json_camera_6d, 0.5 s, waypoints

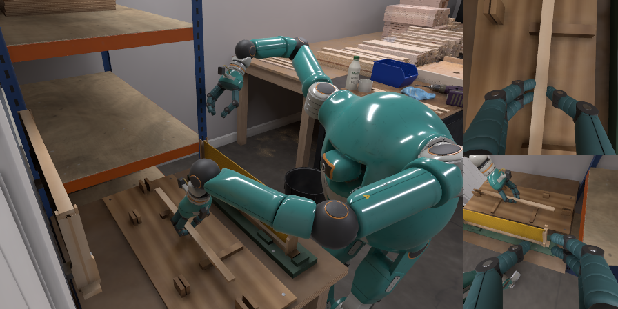R -46 -146 1119, -39 91 -10, -81 -29 51, 32, tips 0 -25 145, 12 24 147, -12 24 146. L -121 201 927, -25 66 70, 81 -26 53, 13, tips 0 15 145, 12 -15 146, -12 -16 146. Base. Camera 676, 0 -87 -50
{"right": {"position": [-0.046, -0.146, 1.119], "rotation": [-0.437, -0.285, -0.853, -0.808, -0.292, 0.511], "gripper": 0.032, "thumb": [0.000, -0.025, 0.145], "index": [0.012, 0.024, 0.147], "middle": [-0.012, 0.024, 0.146]}, "left": {"position": [-0.121, 0.201, 0.927], "rotation": [-0.531, -0.703, 0.473, 0.809, -0.256, 0.529], "gripper": 0.013, "thumb": [0.000, 0.015, 0.145], "index": [0.012, -0.015, 0.146], "middle": [-0.012, -0.016, 0.146]}, "base": [0.000, 0.000, 0.000]}

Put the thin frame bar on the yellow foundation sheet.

{"right": {"position": [-0.046, -0.146, 1.119], "rotation": [-0.437, -0.285, -0.853, -0.808, -0.292, 0.511], "gripper": 0.031, "thumb": [0.000, -0.025, 0.145], "index": [0.012, 0.023, 0.147], "middle": [-0.012, 0.024, 0.146]}, "left": {"position": [-0.078, 0.093, 0.901], "rotation": [-0.530, -0.703, 0.474, 0.810, -0.255, 0.528], "gripper": 0.000, "thumb": [0.000, -0.004, 0.135], "index": [0.012, 0.001, 0.139], "middle": [-0.012, -0.001, 0.140]}, "base": [0.000, 0.000, 0.000]}
